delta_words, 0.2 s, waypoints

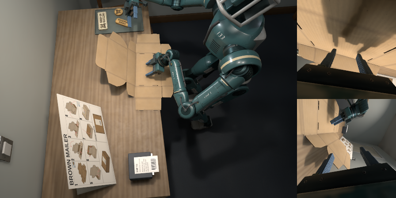R -97 1059 974, 6 11 -99, 44 -90 -8, 81. L -7 1194 730, -62 78 8, -2 9 -100, 63. Base. Camera 2083, 0 91 41, 100 0 0

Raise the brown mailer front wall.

R right 74 down 51 away 26 tipnear 2 cw 14 tipright 14 close 42 L left 6 up 5 near 6 tipaway 11 ccw 21 tipright 13 close 13 B500500500
